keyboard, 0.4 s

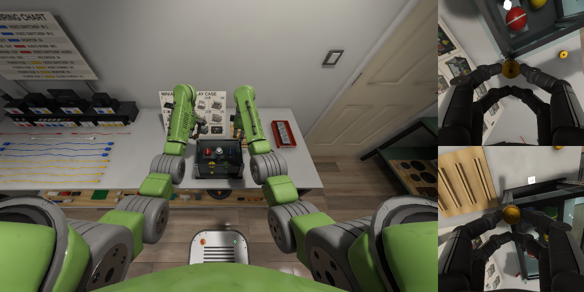R 107 625 506, 0 100 -1, -17 -1 -98, 20, tips 18 -17 147, 18 19 147, -18 6 142, -18 -5 142. L -141 624 510, -1 100 -1, -44 -1 -90, 21, tips 18 17 146, 18 -19 146, -18 -6 142, -18 6 142. Base. Head 0 55. Camera 821, 0 82 57, 100 0 0

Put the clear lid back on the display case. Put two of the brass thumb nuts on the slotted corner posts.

R> a4 f10 w3 q3 x15 L> d4 f11 w4 q3 x15
